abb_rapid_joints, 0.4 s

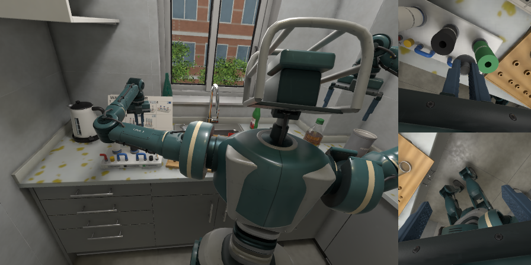R joints 162 53 -112 106 -39 114 -95, 281 -249 459, 0 0 -100, -48 -88 0, 110. L joints 86 91 -71 84 89 -104 26, 354 592 214, 0 0 -100, 54 -84 0, 14. Torso joints 388. Base. Camera -428 116 686, 85 17 -50, 24 -97 7
T_ROB_R: MoveAbsJ [161.7,52.9,-111.8,106.1,-38.9,113.6,-95.3], vmax, fine, tool0;
T_ROB_R: g_MoveTo 110.0;
T_ROB_L: MoveAbsJ [86.0,90.5,-71.5,84.2,88.6,-104.2,25.9], vmax, fine, tool0;
T_ROB_L: g_MoveTo 14.4;
Set_torso [387.5];
Set_base [0.0,0.0,0.0];

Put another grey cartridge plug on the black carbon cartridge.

T_ROB_L: MoveAbsJ [83.5,91.8,-72.4,77.0,87.4,-100.7,17.5], vmax, fine, tool0;
T_ROB_L: g_MoveTo 0.2;
